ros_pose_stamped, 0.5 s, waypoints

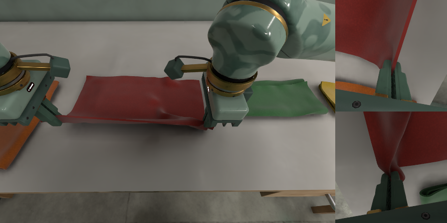R 418 -93 873, 3 0 -100, 100 1 3, 3. L 420 251 876, 5 0 -100, -100 0 -5, 3. Base. Head 0 54. Camera 234 0 1165, 58 0 -81, 0 -100 0
right_pose: {position: {x: 0.4181, y: -0.0927, z: 0.8733}, orientation: {x: 0.705, y: 0.709, z: 0.012, w: 0.011}}
right_gripper: {position: 0.0033}
left_pose: {position: {x: 0.4201, y: 0.2514, z: 0.8760}, orientation: {x: -0.708, y: 0.706, z: -0.018, w: 0.016}}
left_gripper: {position: 0.0029}
base: {forward: 0.0000, left: 0.0000, turn_left: 0.000}
head: {pan: -0.001, tilt: 0.948}

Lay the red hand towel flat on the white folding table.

right_pose: {position: {x: 0.3695, y: -0.0948, z: 0.8282}, orientation: {x: 0.705, y: 0.709, z: -0.017, w: -0.018}}
right_gripper: {position: 0.0022}
left_pose: {position: {x: 0.3712, y: 0.2514, z: 0.8298}, orientation: {x: -0.709, y: 0.705, z: 0.015, w: -0.013}}
left_gripper: {position: 0.0005}
base: {forward: 0.0000, left: -0.0002, turn_left: 0.000}
head: {pan: -0.001, tilt: 0.950}
